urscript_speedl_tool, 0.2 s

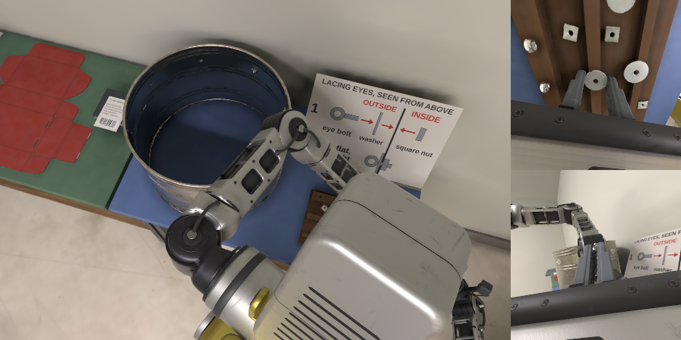R 399 901 212, -60 -50 63, 73 -1 69, 6. L 278 1088 311, 0 100 1, -53 1 -85, 31. Base. Camera 1117, 1 91 41, 100 -1 0

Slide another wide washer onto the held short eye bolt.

speedl(in_tool([0.000, 0.000, 0.000, 0.00, 0.00, 0.00]), a=5) # right
rq_move(255) # right
speedl(in_tool([0.000, -0.001, -0.011, 0.00, 0.00, 0.00]), a=5) # left
rq_move(207) # left
set_base([0.000, 0.000, 0.00])
